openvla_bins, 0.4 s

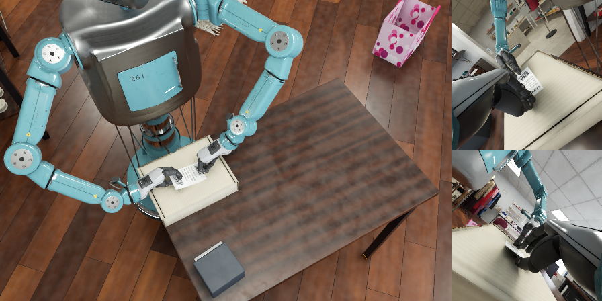R -174 94 1400, 64 9 77, 62 -65 -44, 22, tips 16 26 124, 21 63 125, 4 63 126. L -65 56 1435, -10 57 81, 89 -32 34, 0, tips 13 -43 122, 23 -50 126, 4 -52 125. Base. Camera 1334, -2 -52 -86

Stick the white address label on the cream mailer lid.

127 128 127 129 128 130 64 127 129 128 128 128 128 128 128 128 128 128 128 128 128 128 0 131 112 122 126 138 123 129 133 125 128 128 128
